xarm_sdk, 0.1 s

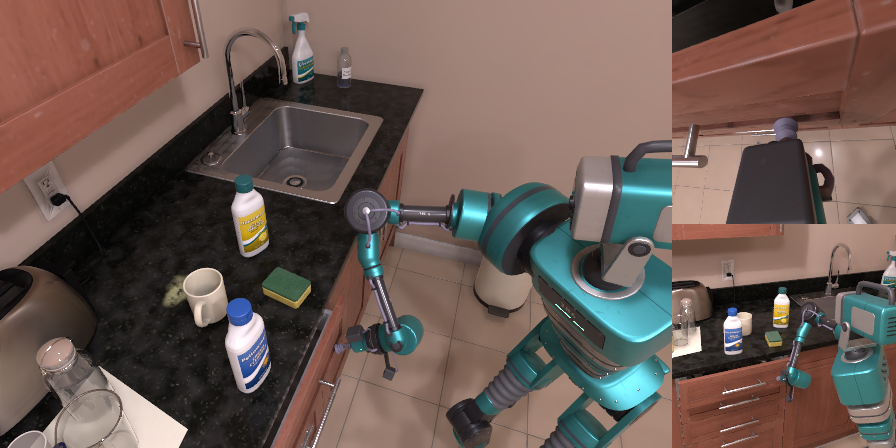R 420 -281 15, 73 -47 -50, -60 -78 -15, 40. Camera 666 239 927, -32 -67 -67, -90 43 0
arm.set_servo_cartesian([419.7, -281.0, 15.4, -163.2, -58.5, -52.1])
arm.set_gripper_position(850)

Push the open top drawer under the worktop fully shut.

arm.set_servo_cartesian([434.2, -294.7, 15.4, -163.1, -58.5, -52.2])
